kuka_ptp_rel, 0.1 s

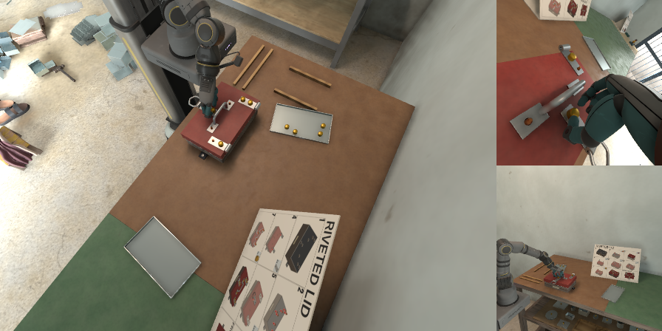R joints 130 11 105 128 -61 44 90, 361 -243 86, 1 -2 -100, 26 -97 2, 11, tips 15 23 91, 15 56 92, 5 37 62. Torso joints 501. Base. Camera 677 -536 702, -19 29 -94, 86 52 -1

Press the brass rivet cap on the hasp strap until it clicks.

PTP_REL {A1 -3.60, A2 -2.05, A3 -4.66, A4 -0.62, A5 1.92, A6 -1.58, A7 -1.50}
